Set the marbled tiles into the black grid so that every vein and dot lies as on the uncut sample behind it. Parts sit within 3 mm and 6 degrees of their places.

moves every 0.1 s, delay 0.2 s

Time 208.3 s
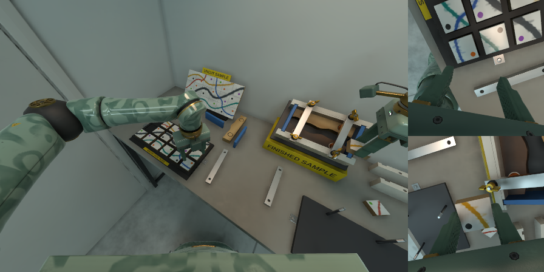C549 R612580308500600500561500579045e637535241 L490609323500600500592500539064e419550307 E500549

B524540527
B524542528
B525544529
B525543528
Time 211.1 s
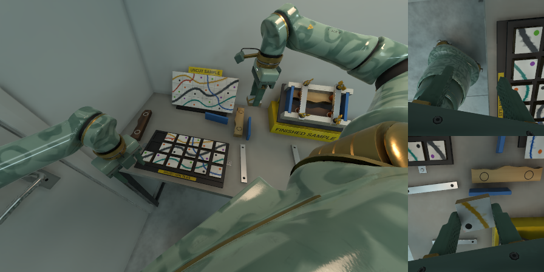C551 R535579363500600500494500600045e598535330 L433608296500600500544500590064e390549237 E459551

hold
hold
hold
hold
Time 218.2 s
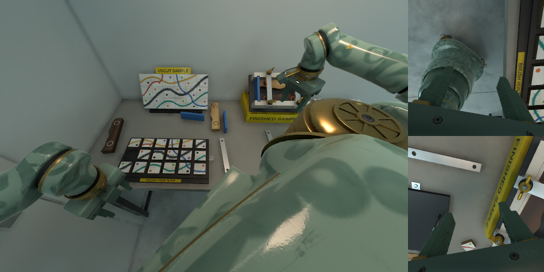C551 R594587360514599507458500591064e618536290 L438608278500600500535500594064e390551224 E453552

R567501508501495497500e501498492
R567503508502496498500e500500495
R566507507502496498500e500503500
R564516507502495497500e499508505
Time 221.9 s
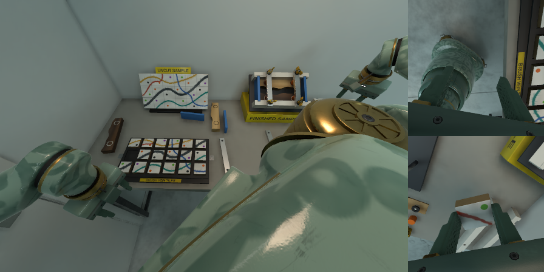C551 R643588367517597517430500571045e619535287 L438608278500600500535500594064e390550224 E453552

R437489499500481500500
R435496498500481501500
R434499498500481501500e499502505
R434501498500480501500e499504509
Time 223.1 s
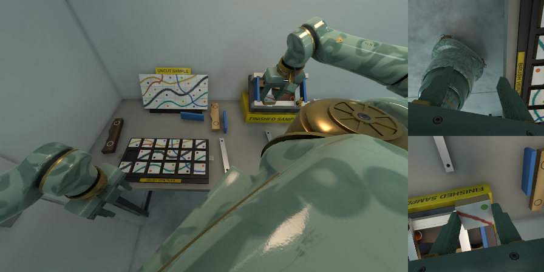C551 R558583364499597524400501492045e614535305 L438608278500600500535500594064e390551224 E453552

R435503490500480501500e474502546
R435503489500480501500e467503548
R435503488500480501500
R435504487500480501500
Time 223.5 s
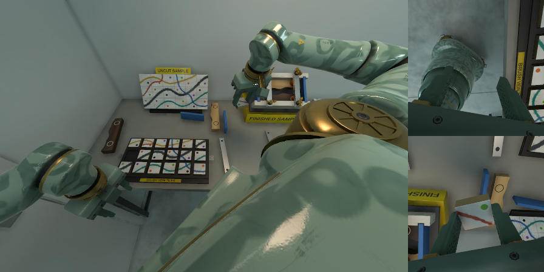C551 R530585360492597522407501464045e603535325 L438608278500600500535500594064e390551224 E453552

R436505486500481501500
R436505486500481501500
R435506485500480501500
R436507484500480501500
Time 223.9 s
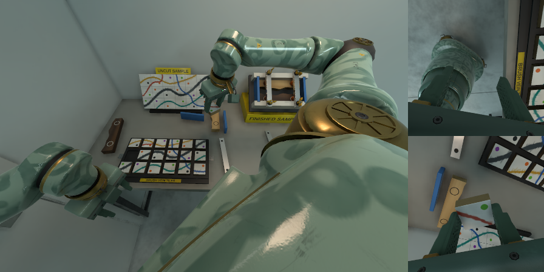C551 R502587354486597518421500438045e582537344 L438609278500600500535500594064e390551224 E453552

R437508483500481501500e439504521
R437509482500481501500e440503516
R437510481500481501500
R438513481500481501500
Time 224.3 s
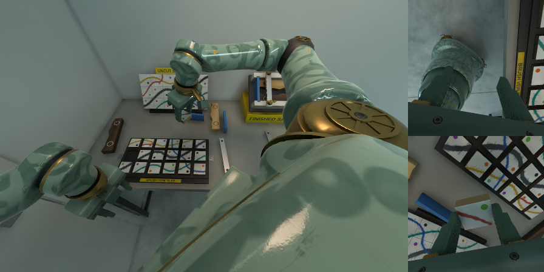C551 R474591347481597513443500418045e555539354 L438608278500600500535500594064e390551224 E453552

R439515480501481502500
R441517480501481502500
R442520480500482501500
R444526480500483501500
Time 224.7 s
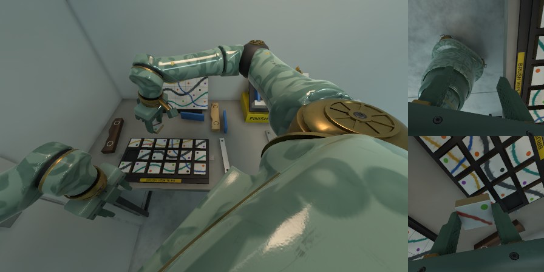C551 R451597340479597508465500406045e536542355 L438608278500600500535500594064e390551224 E453552

R448532481500484501500
R459536484501487501500
R472536489501491502500
R484529495500495502500
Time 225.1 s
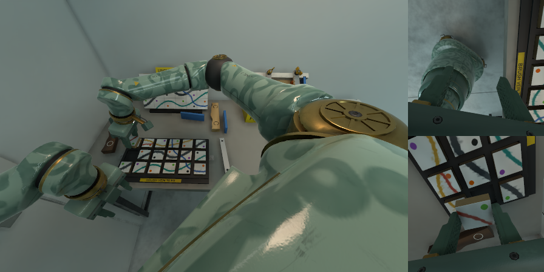C551 R428610332478598501489499401045e512548349 L438608278500600500535500594064e390551224 E453552

R493520498
R497511500501499501500
hold
hold
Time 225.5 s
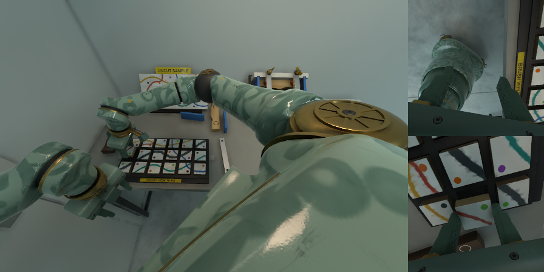C551 R422622329476597500496499400045e505556343 L438608278500600500535500594064e390551224 E453552

R501499500
hold
R500500500
R500504499
R501509499500499500500
R501511500
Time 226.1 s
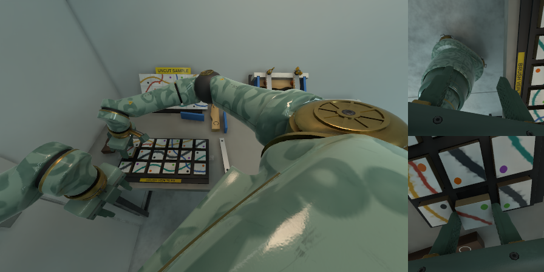C551 R422622330476597501496500400045e505556343 L438608278500600500535500594064e390551224 E453552

R501511500
R500508499
R500505500500500500510
R500501500500500500505
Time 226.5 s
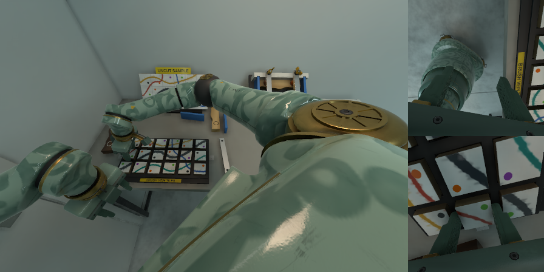C551 R422628329476597500497500400045e505559342 L438608278500600500535500594064e390551224 E453552

hold
hold
R500498500
R501490500
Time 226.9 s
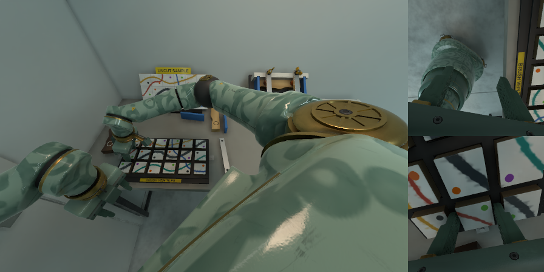C551 R422628329476597500497500400050e504559342 L438608278500600500535500594064e390551224 E453552

R501480499
R499471499500500499500
R496463500500500497514
R488457500500499493500
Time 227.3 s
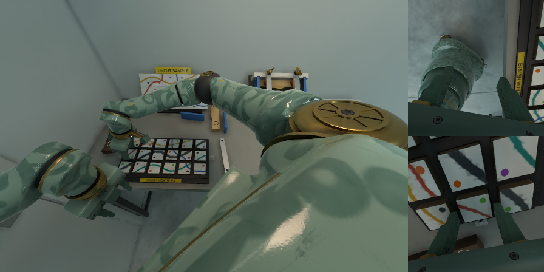C551 R422620329477597501497500400050e504555343 L438608278500600500535500594064e390551224 E453552

R481456500500499489540
R477468500500500488540
R477483500500500488516
R483494500500500491500
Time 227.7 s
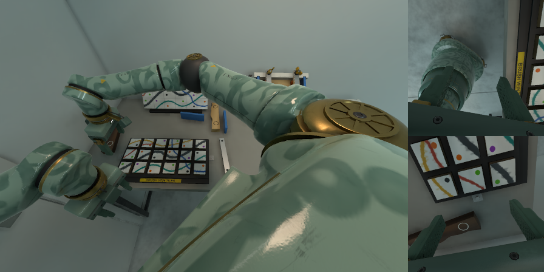C551 R416604330488599500498500400104e496544340 L438608278500600500535500594064e390551224 E453552

R489497500500500495500
R495499500 L501499500
hold
R501500500501500500500
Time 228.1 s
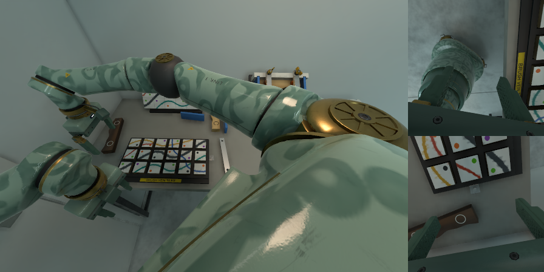C551 R409601330500600499498499400110e481539326 L438608278500600500535500594064e390551224 E453552

hold
hold
hold
hold
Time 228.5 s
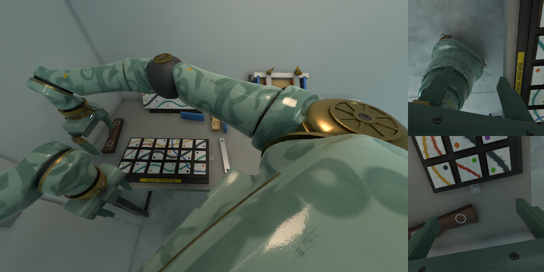C551 R409601330500600500498500400110e481539326 L438608278500600500535500594064e390551224 E453552

hold
hold
hold
hold
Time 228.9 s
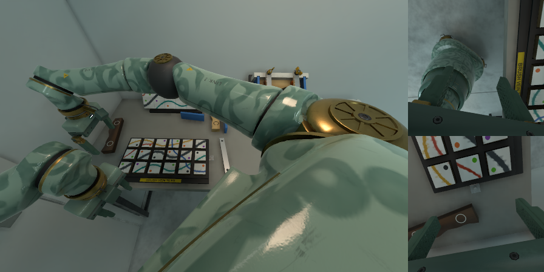C551 R409601330500600500498500400110e481539326 L438608278500600500535500594064e390551224 E453552

hold
hold
hold
hold
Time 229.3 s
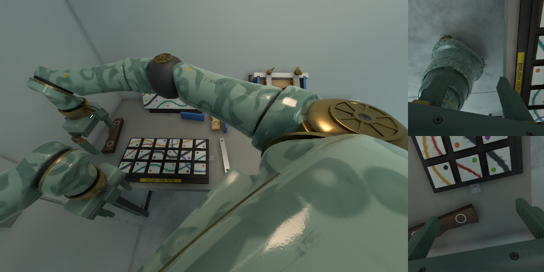C551 R409601330500600500498500400110e481539326 L438608278500600500535500594064e390551224 E453552

done
